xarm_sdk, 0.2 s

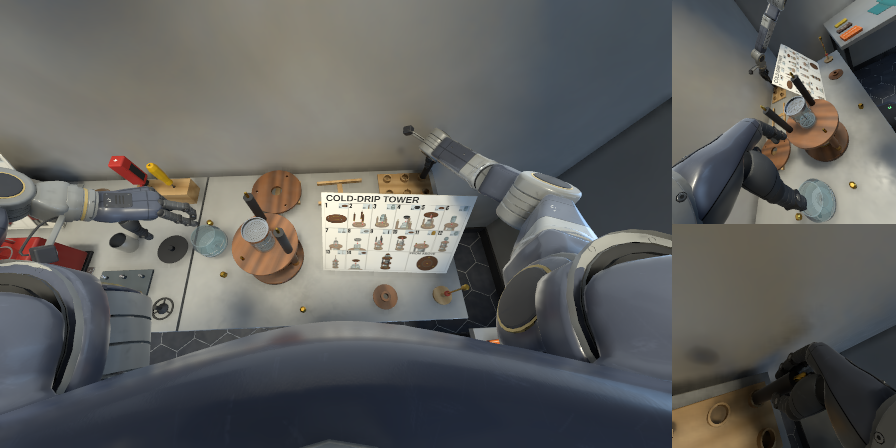R 640 -376 113, 3 -4 -100, 70 -71 5, 18, tips 15 30 124, 24 63 125, 6 63 125, -10 40 63, -21 39 56. L 332 370 313, 2 -5 -100, -34 94 -6, 88, tips 15 5 125, 23 -97 127, 6 -98 126, -10 -40 66, -21 -39 60. Base. Head -3 66. Camera 93 -2 827, 41 -2 -91, -5 -100 0
right.set_servo_cartesian([639.9, -375.9, 112.7, 177.0, 0.2, 44.5])
right.set_gripper_position(159)
right.move_thumb(15.2, 30.1, 124.2)
right.move_index(23.9, 62.9, 125.3)
right.move_middle(6.1, 63.3, 125.1)
right.move_ring(-9.7, 40.0, 62.5)
right.move_little(-20.7, 39.4, 56.2)
left.set_servo_cartesian([332.4, 369.6, 312.6, -176.8, 0.0, -160.4])
left.set_gripper_position(775)
left.move_thumb(14.8, 4.9, 124.9)
left.move_index(23.4, -97.1, 126.9)
left.move_middle(6.5, -98.1, 125.6)
left.move_ring(-9.8, -40.3, 66.1)
left.move_little(-21.1, -39.3, 59.5)
base.move(0.0, 0.0, 0.0)
head.move(-2.9, 65.9)

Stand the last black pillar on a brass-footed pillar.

right.set_servo_cartesian([639.9, -375.9, 113.0, 177.0, 0.2, 44.5])
right.set_gripper_position(29)
right.move_thumb(15.9, 41.2, 121.3)
right.move_index(23.0, 57.1, 124.1)
right.move_middle(6.0, 57.5, 123.3)
right.move_ring(-9.7, 40.0, 59.5)
right.move_little(-20.7, 39.3, 54.3)
left.set_servo_cartesian([332.3, 369.7, 312.6, -176.7, 0.0, -160.4])
left.set_gripper_position(773)
left.move_thumb(15.5, 4.4, 124.7)
left.move_index(24.3, -101.1, 124.9)
left.move_middle(6.5, -98.3, 125.6)
left.move_ring(-9.9, -40.3, 65.5)
left.move_little(-20.8, -39.4, 59.5)
base.move(-0.1, -0.1, 0.0)
